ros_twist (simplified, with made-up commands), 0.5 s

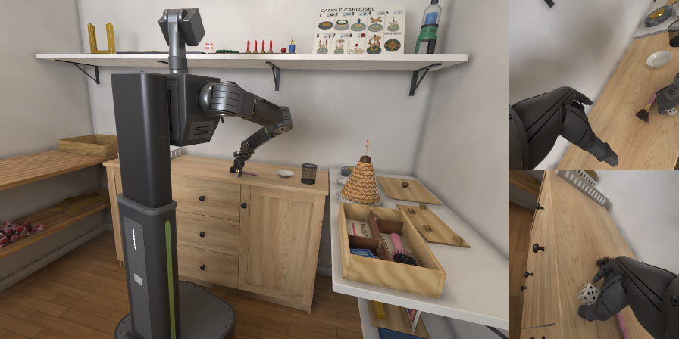R 506 64 8, 0 0 -100, 44 90 0, 29, tips 13 11 104, 13 68 105, 5 37 62, -8 34 55, -18 33 50. L 499 223 279, 0 0 -100, -99 11 0, 61, tips 13 10 103, 13 -89 104, 5 -37 62, -8 -34 55, -18 -33 50. Base. Camera -596 -769 422, 80 53 -27, 56 -83 4

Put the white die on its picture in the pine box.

right_twist: {linear: {x: 0.001, y: 0.000, z: 0.000}, angular: {x: 0.00, y: 0.00, z: 0.00}}
right_gripper: {position: 0.021}
right_thumb: {thumb_x: 0.000, thumb_y: 0.010, thumb_z: 0.000}
right_index: {index_x: 0.000, index_y: -0.012, index_z: 0.000}
right_middle: {middle_x: 0.000, middle_y: 0.000, middle_z: 0.000}
right_ring: {ring_x: 0.000, ring_y: 0.000, ring_z: 0.000}
right_little: {little_x: 0.000, little_y: 0.000, little_z: 0.000}
left_twist: {linear: {x: 0.000, y: 0.000, z: 0.000}, angular: {x: 0.00, y: 0.00, z: 0.00}}
left_gripper: {position: 0.060}
left_thumb: {thumb_x: 0.000, thumb_y: 0.000, thumb_z: 0.000}
left_index: {index_x: 0.000, index_y: 0.000, index_z: 0.000}
left_middle: {middle_x: 0.000, middle_y: 0.000, middle_z: 0.000}
left_ring: {ring_x: 0.000, ring_y: 0.000, ring_z: 0.000}
left_little: {little_x: 0.000, little_y: 0.000, little_z: 0.000}
cmd_vel: {linear: {x: 0.000, y: 0.000}, angular: {z: 0.000}}
